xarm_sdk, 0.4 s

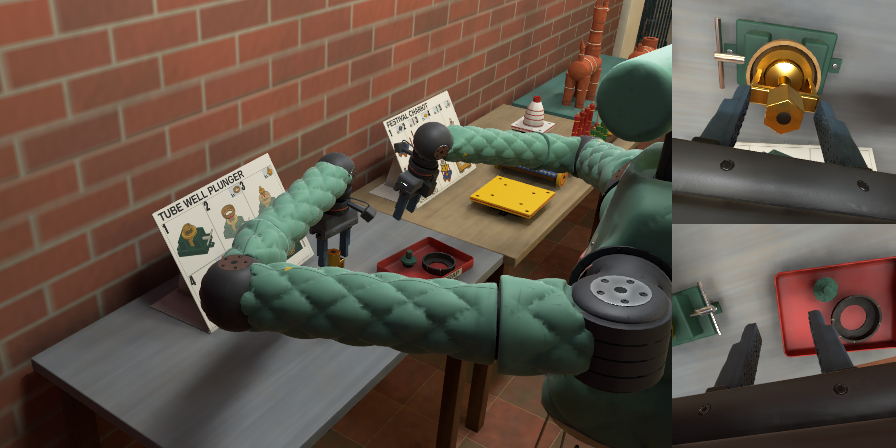R 609 -371 203, 29 -7 -96, -24 -97 0, 45. L 690 -147 166, 0 0 -100, 27 96 0, 60. Camera 80 1105 1008, 38 -79 -48, -89 -45 2
right.set_servo_cartesian([609.4, -370.8, 202.7, 179.9, -17.2, -13.8])
right.set_gripper_position(348)
left.set_servo_cartesian([690.3, -147.3, 166.4, 180.0, -0.2, 164.5])
left.set_gripper_position(463)

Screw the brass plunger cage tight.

right.set_servo_cartesian([609.6, -371.0, 202.4, 179.9, -17.2, -13.7])
left.set_servo_cartesian([686.9, -136.7, 209.4, 180.7, 2.2, 164.4])
